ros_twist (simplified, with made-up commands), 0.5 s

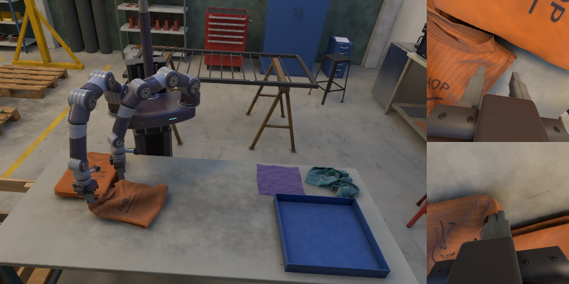R 401 -404 915, 2 2 -100, -53 -85 -3, 2. L 244 -241 904, 0 0 -100, -98 20 0, 43. Base. Camera 1458 -247 1952, -75 32 -58, 36 93 5

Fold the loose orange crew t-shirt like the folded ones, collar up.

right_twist: {linear: {x: 0.025, y: 0.038, z: 0.000}, angular: {x: 0.05, y: -0.04, z: -0.03}}
right_gripper: {position: 0.005}
left_twist: {linear: {x: 0.001, y: 0.002, z: -0.013}, angular: {x: 0.01, y: 0.01, z: -0.65}}
left_gripper: {position: 0.043}
cmd_vel: {linear: {x: 0.000, y: 0.000}, angular: {z: 0.000}}
